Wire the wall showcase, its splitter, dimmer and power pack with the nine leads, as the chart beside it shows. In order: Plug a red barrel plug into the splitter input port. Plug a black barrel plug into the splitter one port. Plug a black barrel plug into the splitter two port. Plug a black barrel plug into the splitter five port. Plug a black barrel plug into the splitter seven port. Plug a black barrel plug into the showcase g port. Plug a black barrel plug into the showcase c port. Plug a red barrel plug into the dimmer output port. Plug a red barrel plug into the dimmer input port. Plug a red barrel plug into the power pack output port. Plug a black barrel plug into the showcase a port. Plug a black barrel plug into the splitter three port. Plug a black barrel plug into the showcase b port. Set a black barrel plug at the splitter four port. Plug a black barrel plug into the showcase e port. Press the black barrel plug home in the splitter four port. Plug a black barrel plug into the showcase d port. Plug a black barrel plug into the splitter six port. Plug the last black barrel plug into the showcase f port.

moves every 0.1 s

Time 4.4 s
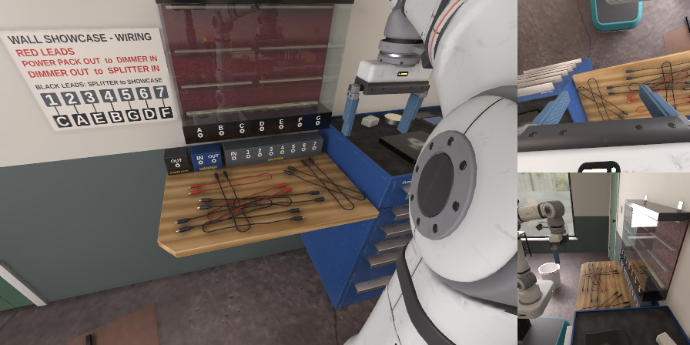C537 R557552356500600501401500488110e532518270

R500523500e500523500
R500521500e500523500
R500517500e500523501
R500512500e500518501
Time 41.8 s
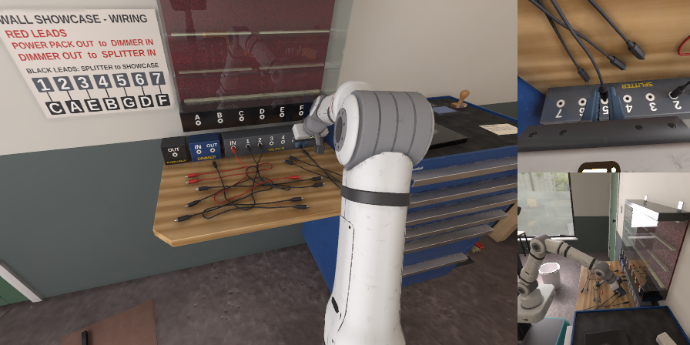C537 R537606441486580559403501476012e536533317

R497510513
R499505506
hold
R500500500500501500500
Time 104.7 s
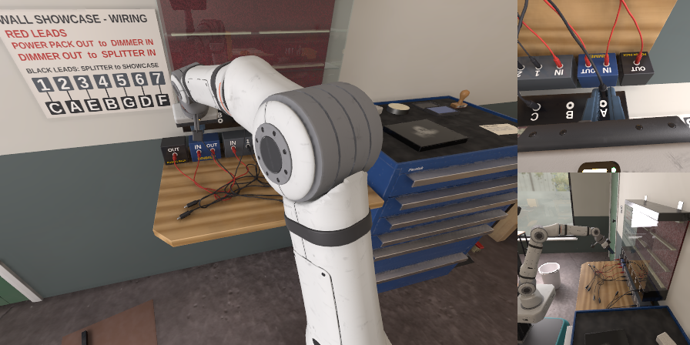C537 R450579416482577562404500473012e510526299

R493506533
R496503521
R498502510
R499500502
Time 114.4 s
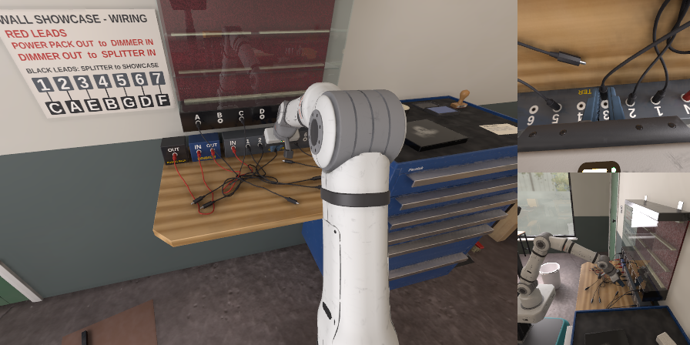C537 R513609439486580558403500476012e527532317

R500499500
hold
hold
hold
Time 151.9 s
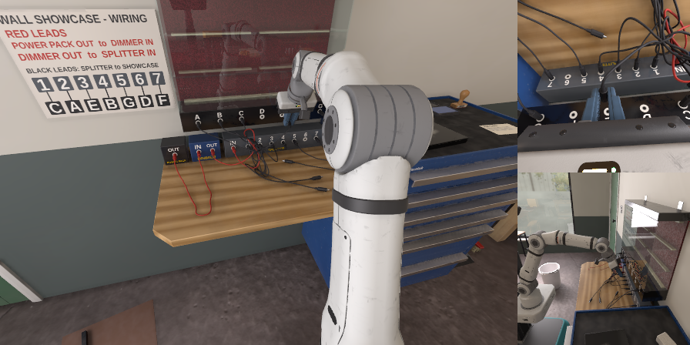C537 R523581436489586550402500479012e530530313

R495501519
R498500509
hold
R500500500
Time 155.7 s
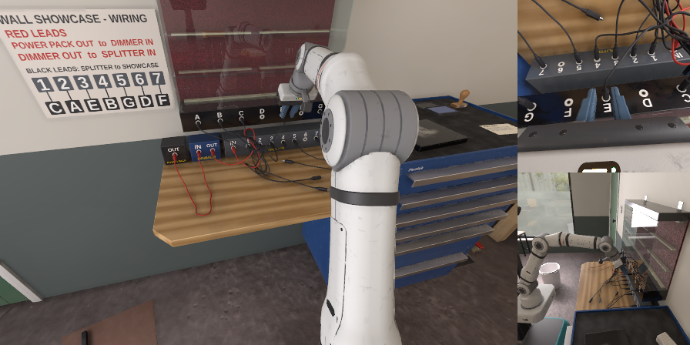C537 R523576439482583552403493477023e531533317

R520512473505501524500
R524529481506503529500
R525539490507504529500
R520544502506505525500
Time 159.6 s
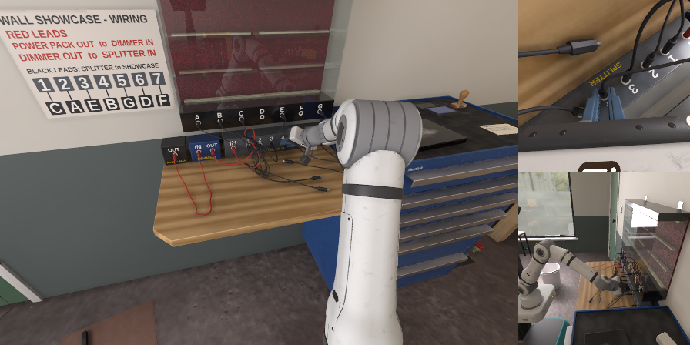C536 R523609449449554567418447479012e540539326

hold
hold
R499500504
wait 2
R499500505
R498500506
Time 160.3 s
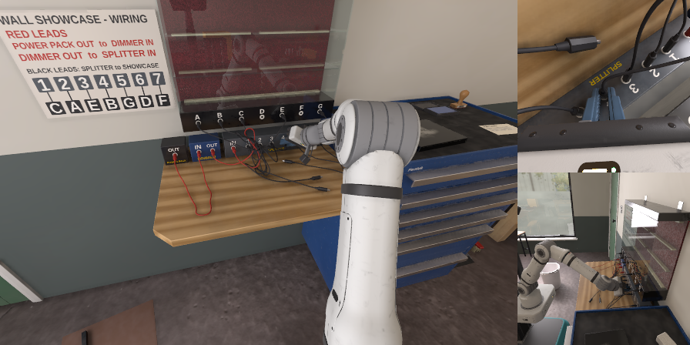C536 R523609449449554567418447479012e540539326

hold
hold
R499500502
R500500499
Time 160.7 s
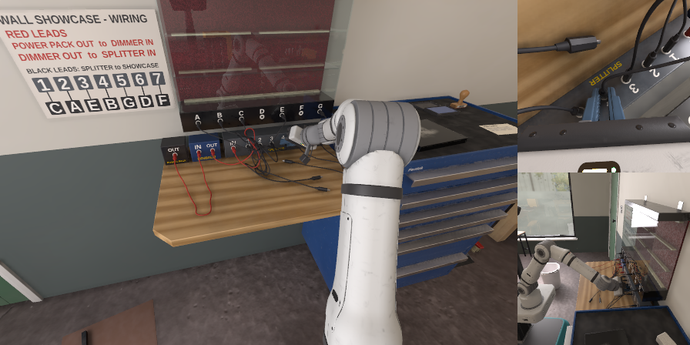C536 R523609449449554567418448479012e540539326

hold
hold
R500500499500500500511
hold
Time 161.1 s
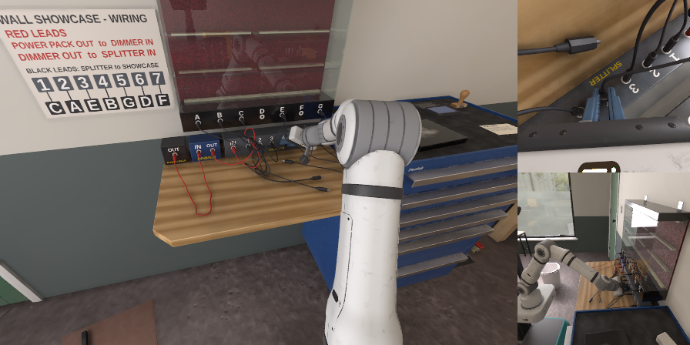C537 R523609449449553568418448479012e540539325

hold
hold
hold
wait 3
R503497495
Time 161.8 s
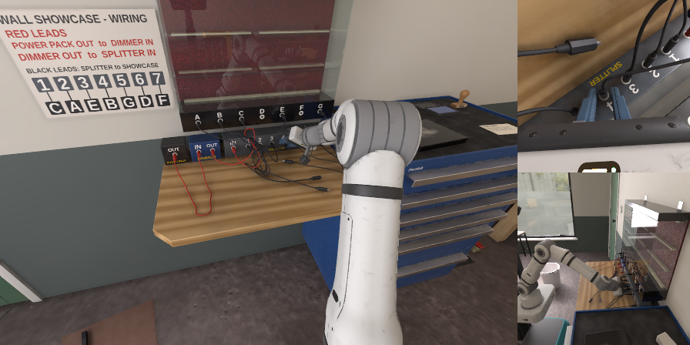C537 R523609449449553568418448479023e540539325

R507492490
R514485481
R520480474499500499500
R524478466496502494500
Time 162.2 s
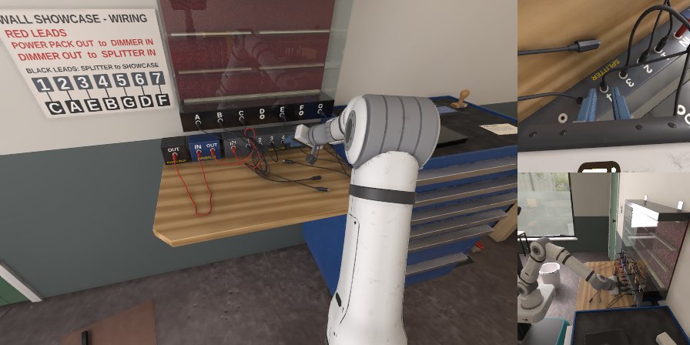C537 R528604442449553568417448479023e541534319

R525480461492505488500
R523485459486509483500
R522490460482513480500
R519494464483520482500
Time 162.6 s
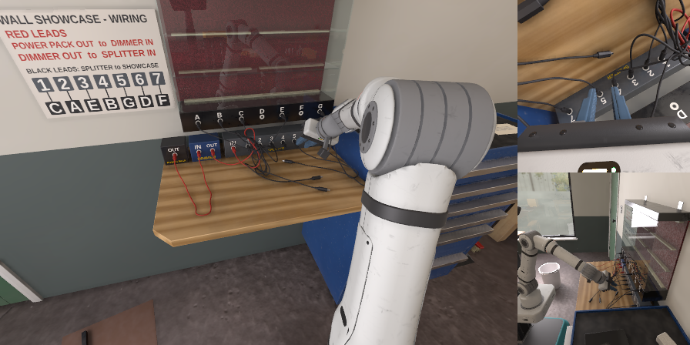C537 R537597426469573562407463497023e538526303

R518498467485526485500
R515501473490530489500
R512505478494533492500
R509507481496534494500
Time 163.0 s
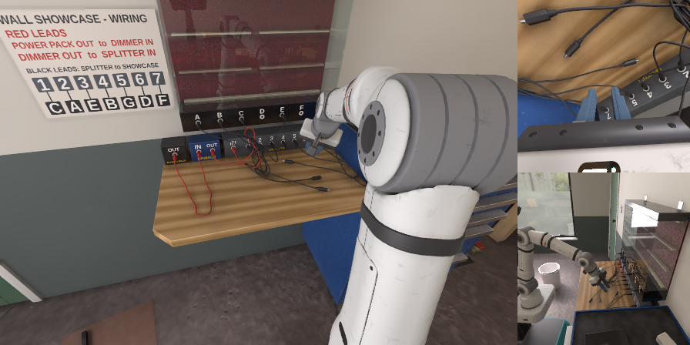C537 R543598414505584554410480538023e533522293

R507508481497536494500
R507509480498537494500
R507510479498539494500
R508510477497540495500
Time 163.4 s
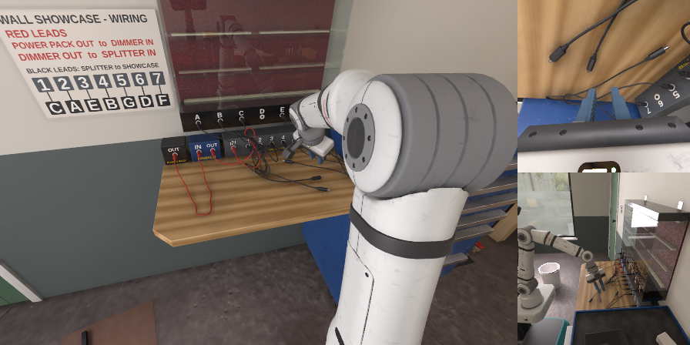C537 R546601407532584544434487574023e529523294

R507510477496541496500
R505510475496541496500
R504510475495541496500
R502510475495539497500
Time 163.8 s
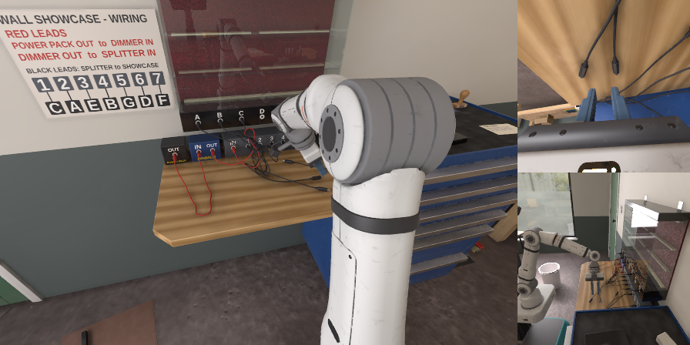C537 R549605396555583510491495599023e526526303

R502508479495533499500
R501507484496525500500
R500504491498515500500
R500502496
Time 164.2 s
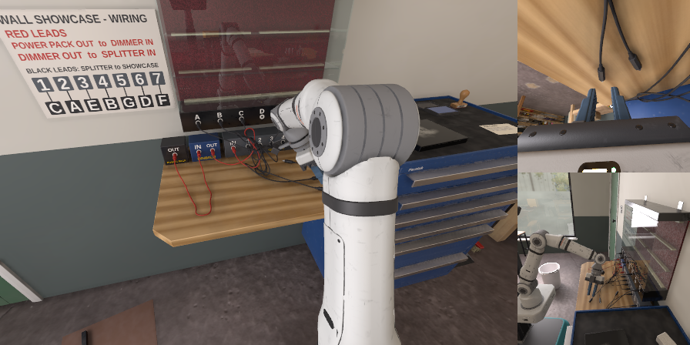C537 R549608390555582485527500596023e526529311

R500500498500502500500
hold
hold
R499504500
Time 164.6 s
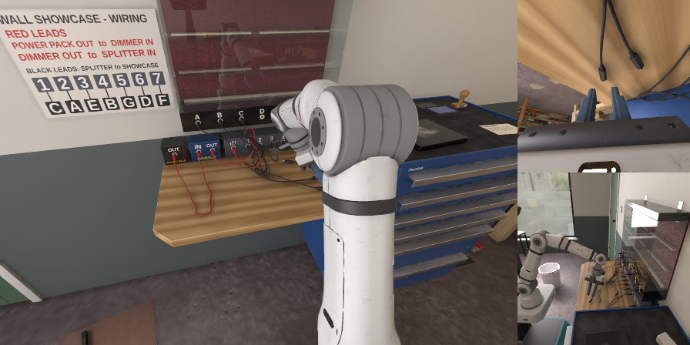C537 R549608389554582484529500596023e526529311

R499509500
R499516500500501500500
R500520500
R500520501500501500500
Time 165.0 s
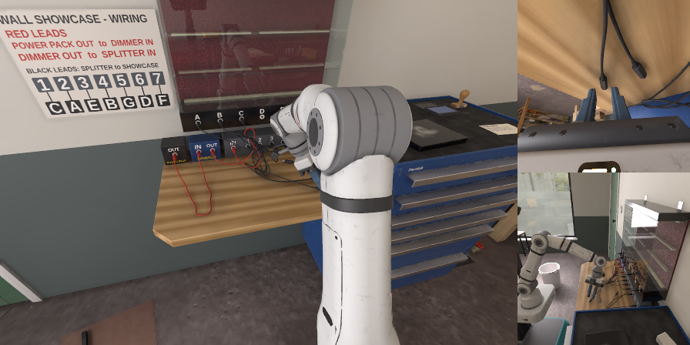C537 R549614389554582484529500596023e526531313

R500515500
R500509500
hold
hold
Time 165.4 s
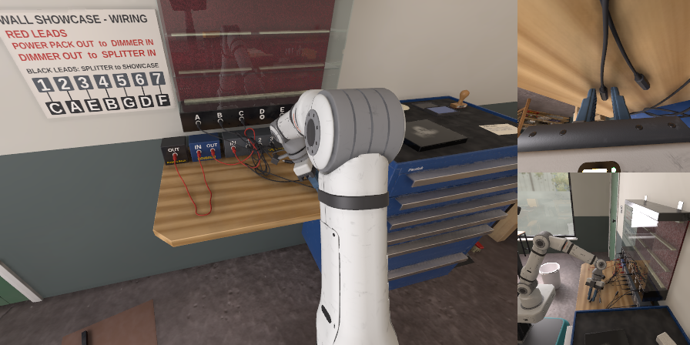C536 R549618390554582483530500595022e525531315

R500503500500500500477
hold
hold
hold
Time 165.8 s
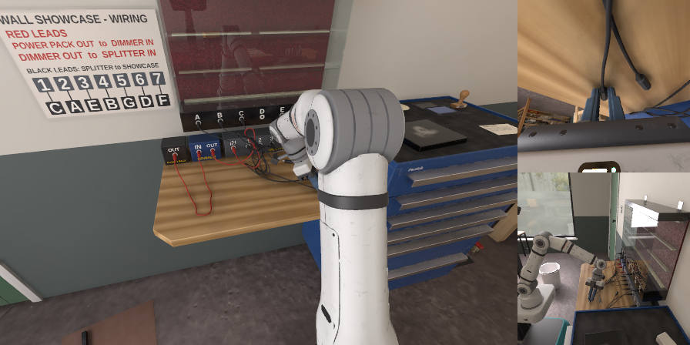C536 R549618389555582483530500595012e525531315

hold
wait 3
R501496501
R500487501500499500500
R500470501500495500500
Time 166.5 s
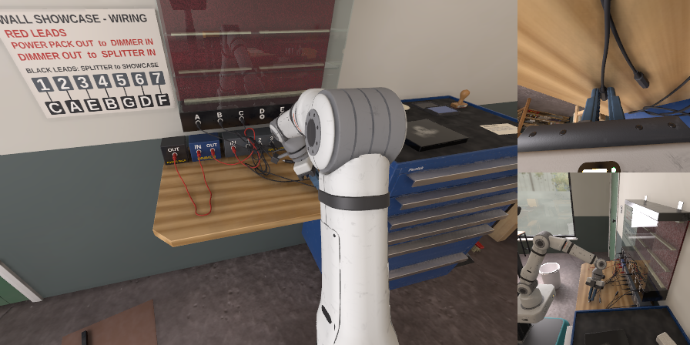C537 R549617389554582483530500595012e525531314

R498456501500488500500
R498447504500477500500
R497445507500466500500
R494448510500459499500
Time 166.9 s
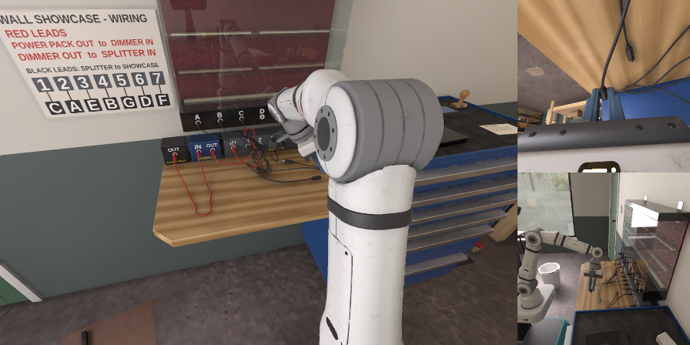C537 R548597391557582500500500600012e526525301

R489455511500457499500
R480465515500457499500
R472474518500457500500
R462485523500457500500
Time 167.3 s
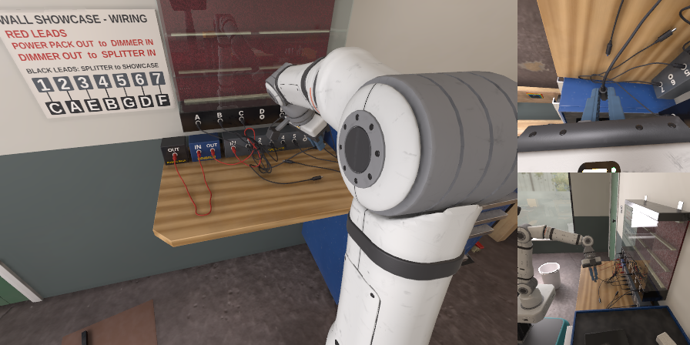C537 R542582396550581529450500586012e527521287

R456494528501457500500
R454500533501457500500
R455501536501457500500
R456501540501456501500
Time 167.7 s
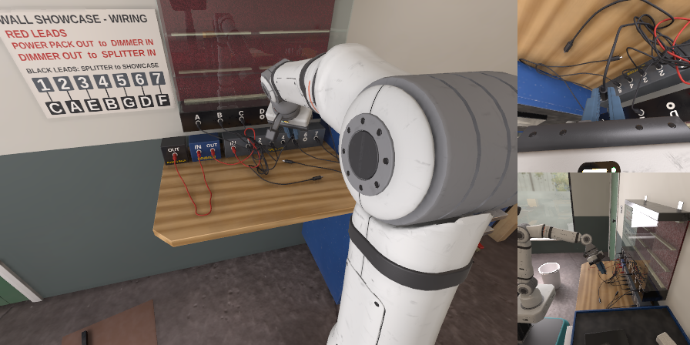C537 R525579408526581553410501543012e527521286

R458501543501457501500
R464502544501462501500
R469502544501470501500
R478503540500481501500
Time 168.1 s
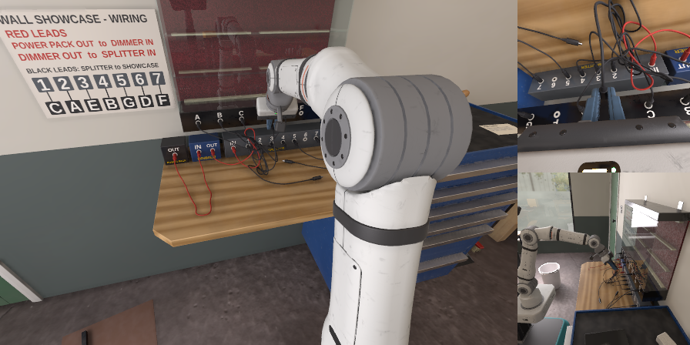C537 R508580427491580559401501484012e526525300

R486504533500491501500
R493503520
R497501509
hold
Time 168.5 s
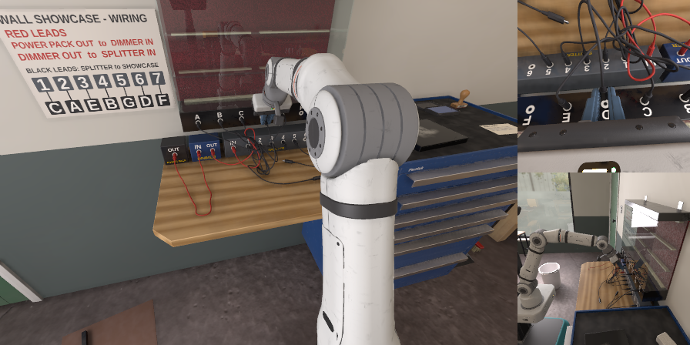C537 R504581436486580558403500476012e525529309

hold
hold
R499500504
R498500508
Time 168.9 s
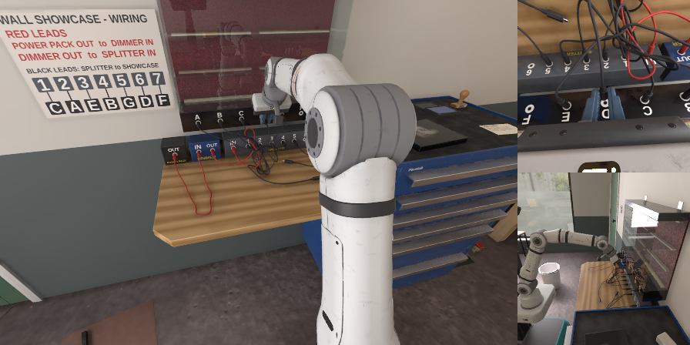C537 R504580437486580558403500476012e524529310

R497500510
R498499510
R498499510
R498500510
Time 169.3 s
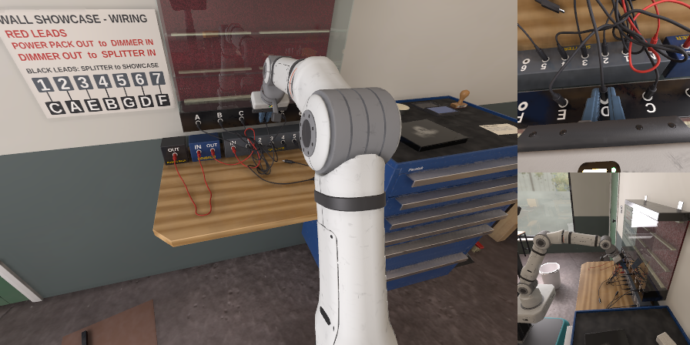C537 R503580441486580558403500476012e524531314

R498500509
R498500510
R498500510
R498500509
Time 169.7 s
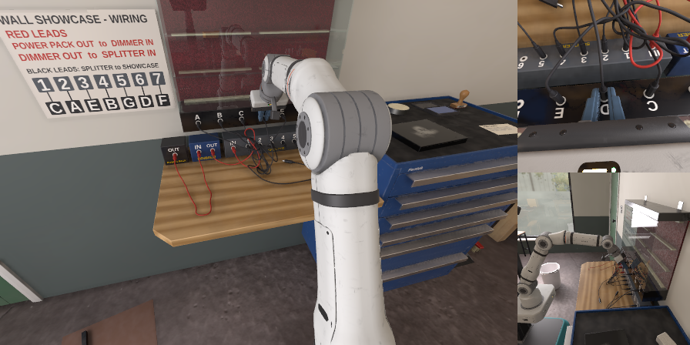C536 R502580443486581557403500476012e523533317

hold
hold
R500500502
R500500499
hold
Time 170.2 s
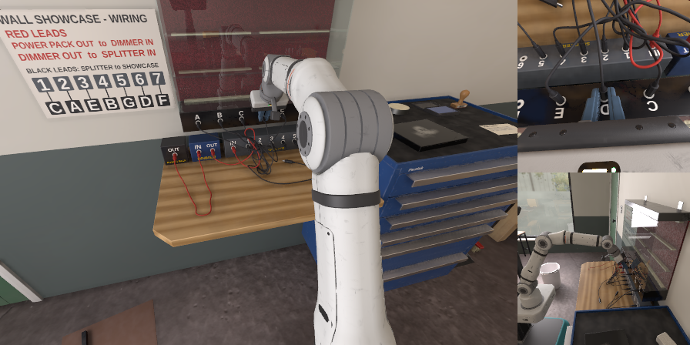C537 R502580443486580558403500476012e523533316

hold
R500500499
hold
R500500499500500500511
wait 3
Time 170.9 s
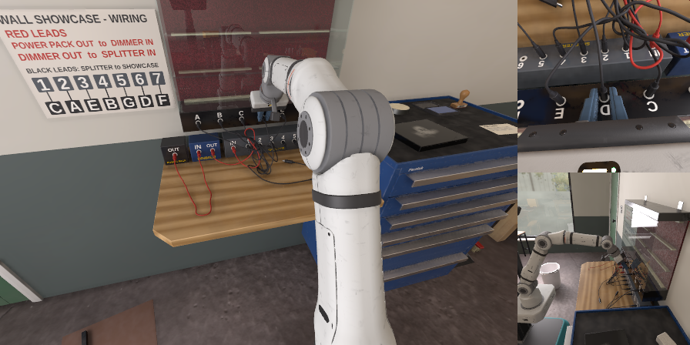C537 R502581443486580558403500476017e523532316

hold
hold
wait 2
R501495496
R503490491
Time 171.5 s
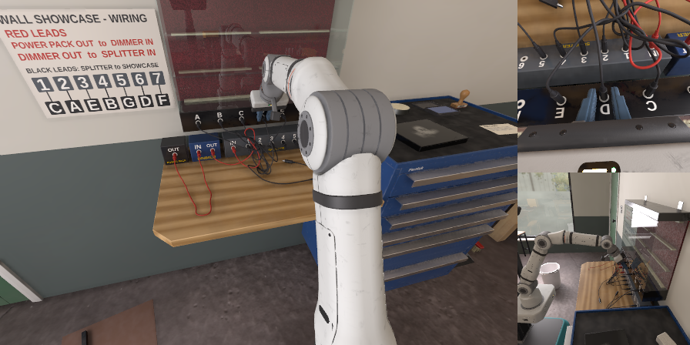C537 R502579441486580558403500476023e523532315

R506481481500502500500
R508476472500504500500
R512478462500511500500
R517487456499519500500
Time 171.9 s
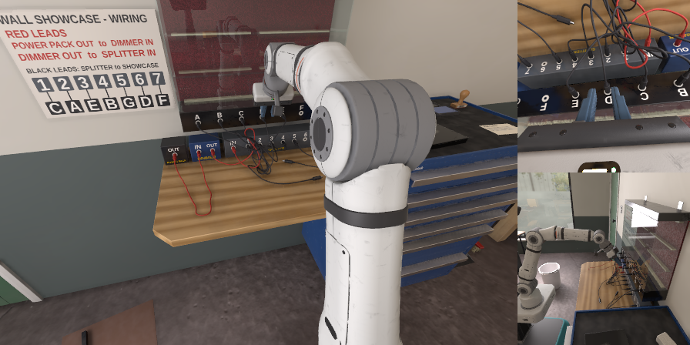C537 R506571429492580560401500487023e525527305

R526498453499528500500
R536505453499535499500
R548511461499538499500
R557515471499539500500
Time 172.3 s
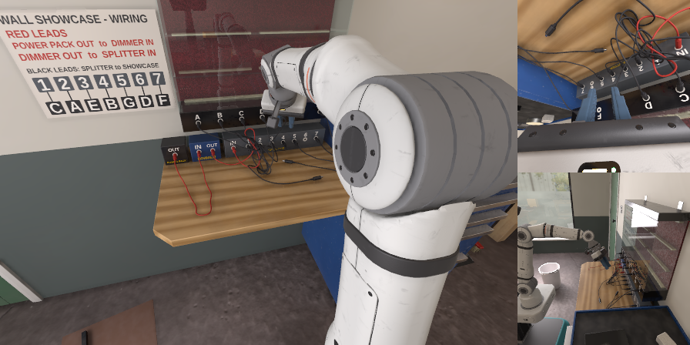C536 R522574412520580556406500533023e527521289

R560523482499539500500
R556530488499539500500
R545542492499539500500
R534550492499539500500
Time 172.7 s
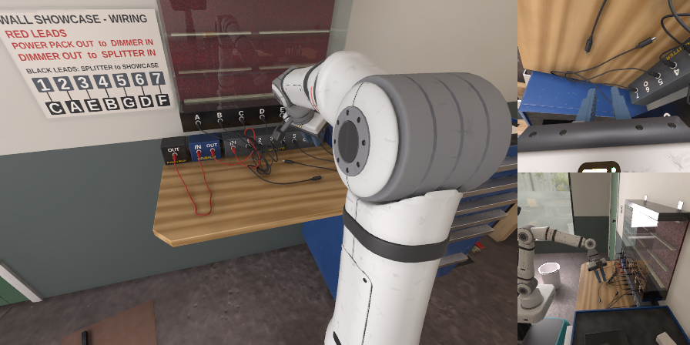C537 R542587407544581538436499577023e527522292

R520552493499535500500
R511549494499529500500
R505538495500522500500
R502527496500515500500
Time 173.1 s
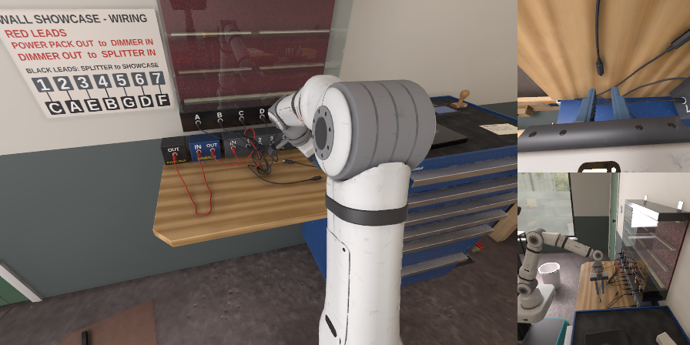C537 R547605405554582518469500595023e526527305

R501514498500508500500
R500507499500504500500
hold
hold
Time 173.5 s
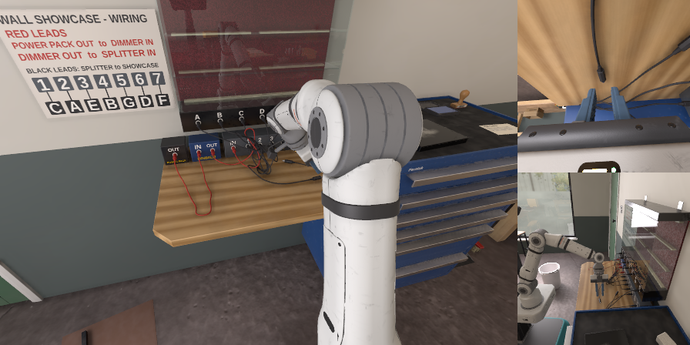C537 R547608404555582515475499597023e525528309

hold
R501504500500498500500
R501509500500497500500
R502516500500495500500
R502520499500495500500
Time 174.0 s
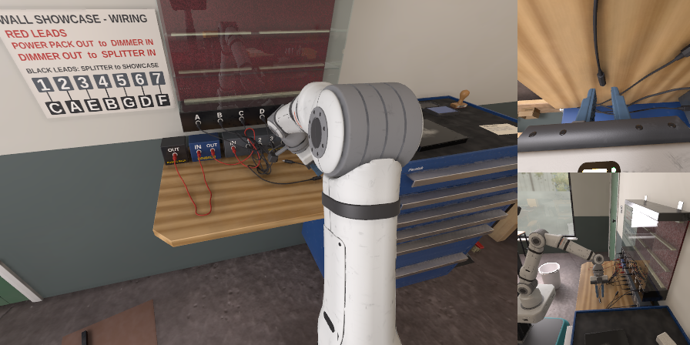C537 R547612404555582517471500596023e525528309

R502519499500496500500
R501515500
R500509500
R500505500
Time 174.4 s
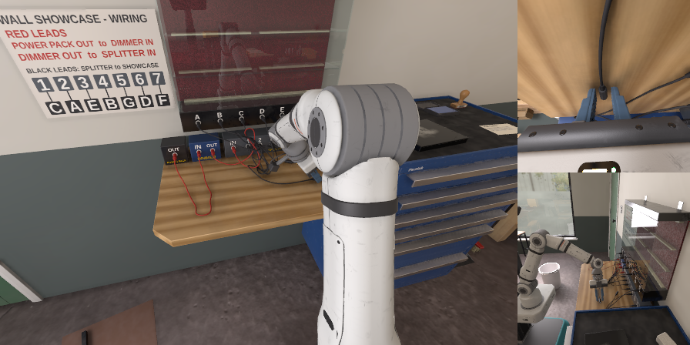C537 R548618404554582519468499595023e525529310

hold
hold
R500503500499500501477
hold
hold
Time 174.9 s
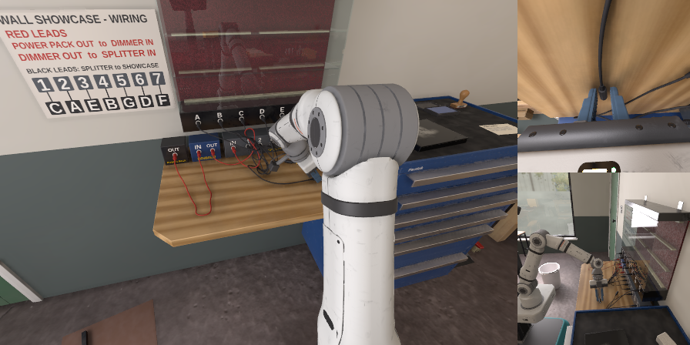C536 R548618405554582519468500595016e525529310

R500503499500500500500
hold
hold
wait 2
R502497500
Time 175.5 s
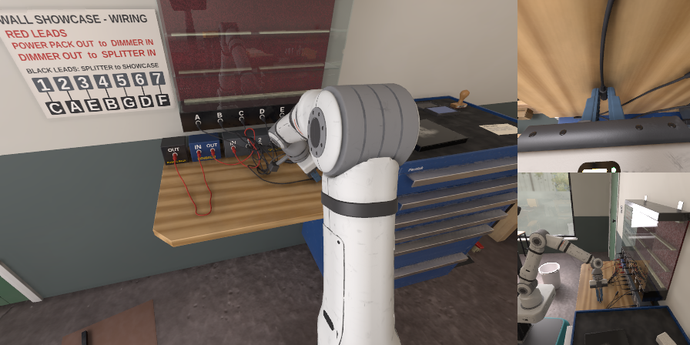C537 R548618405554582519467499595012e525529310

R504491501
R508480503499497500500
R512473504498492499500
R519476506496482498500
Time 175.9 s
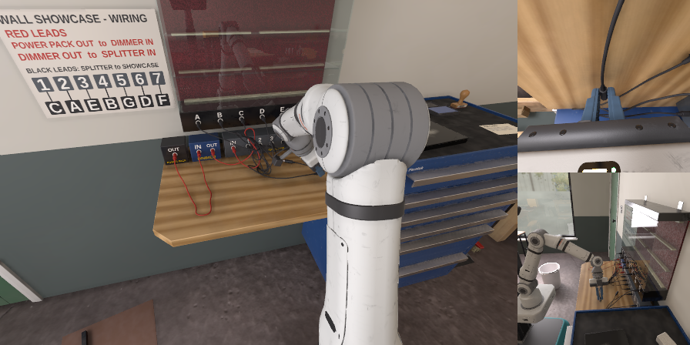C537 R550611405553582520463501593012e527528307

R525485508495473496500
R529493510494467495500
R528494512494464493500
R521495517495463492500
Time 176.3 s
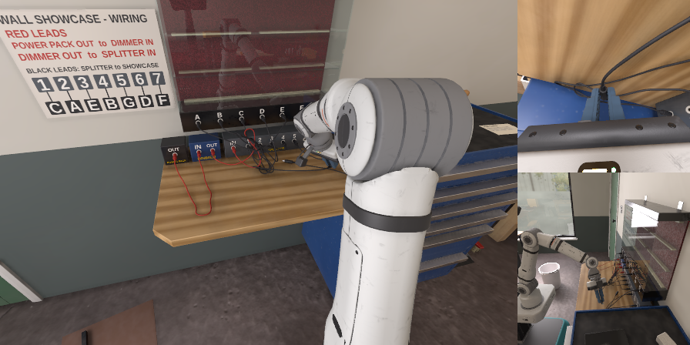C537 R560607409548581533433510573012e532525302

R510495523496462492500
R494496533496462491500
R482496542498462491500
R472496547499462491500
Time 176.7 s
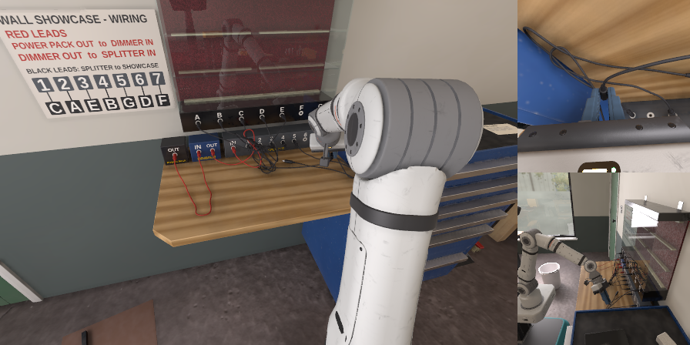C537 R561605422533578553406525523012e534526304

R470496548501464491500
R472500545501470492500
R477507541501478495500
R485512533501487498500
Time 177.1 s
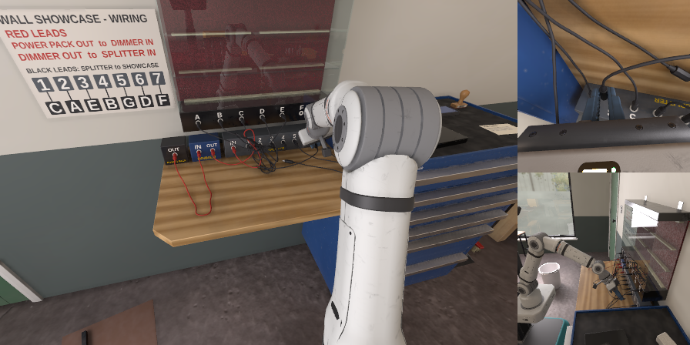C537 R550605440517575564408535483012e534531315

R491513524501494499500
R495509513
R498504505
hold
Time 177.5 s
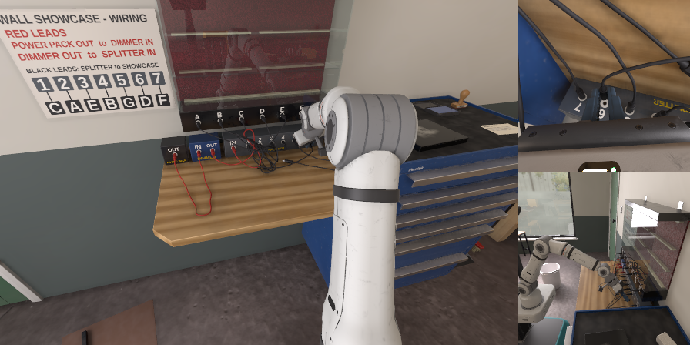C537 R548609447514575565409536478012e534535321

R500500500
hold
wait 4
R499499504
R498499508
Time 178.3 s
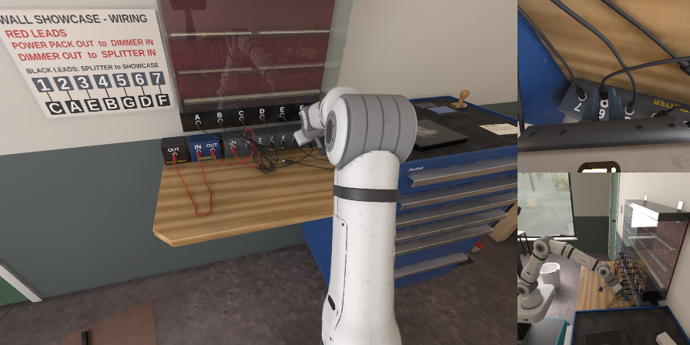C537 R547609447514575565409536479012e534535321

R498500510
R498500510
R498499510
R497499509
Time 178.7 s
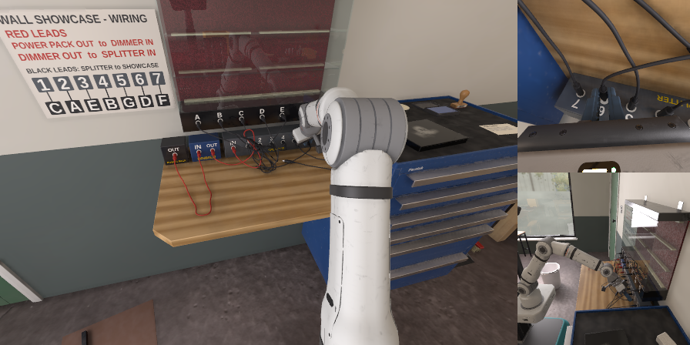C537 R547609451514575565409536479012e533537324

R498500509
R498500511
R498500510
R498500509
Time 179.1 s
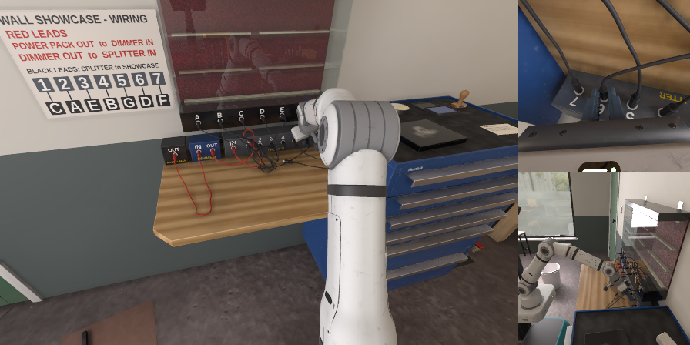C536 R546609454515575564409536478012e533539327

hold
hold
R499500502
R500500499
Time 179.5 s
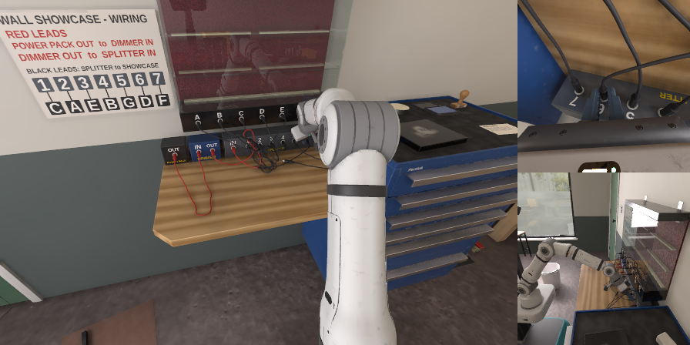C536 R546609454515575564409536478012e533539327

hold
hold
R500500499500500500511
hold
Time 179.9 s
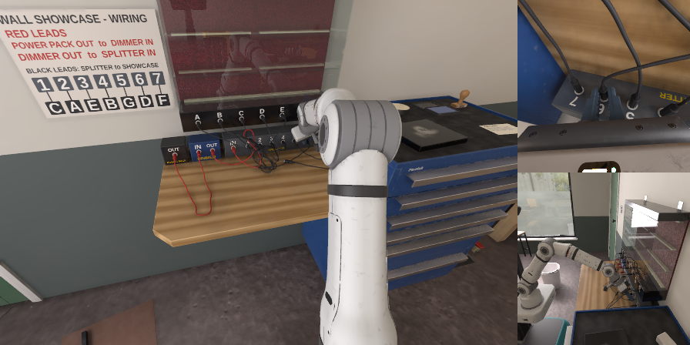C537 R546609453515575565409536479017e533539326

hold
hold
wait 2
R501497495500500500503
R501493488
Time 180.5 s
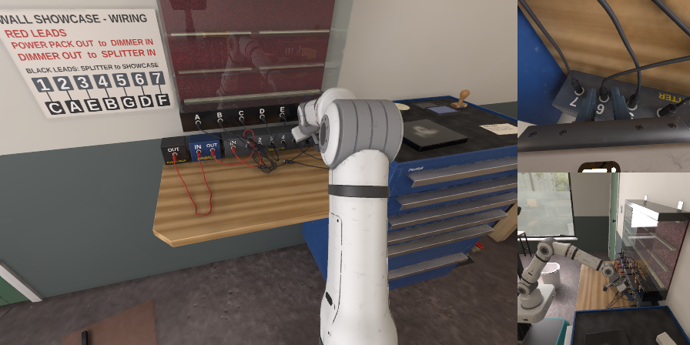C537 R546608452515575565409536479023e533538325

R501486477500499501500
R501482468500497502500
R498485464498490504500
R494492464496482507500
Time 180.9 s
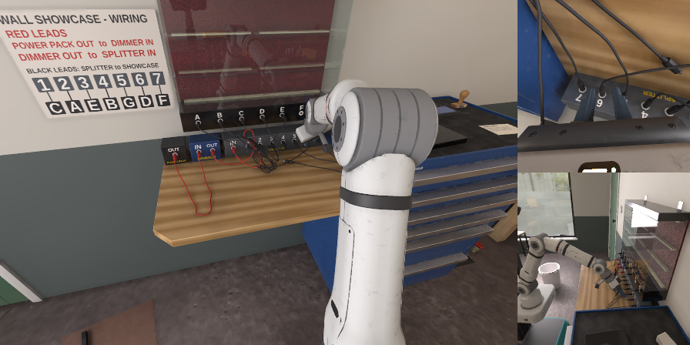C536 R546603442509575565410534473026e534531315

R491500471494475510500
R489505476493471511500
R488508478491468512500
R487508476490466512500
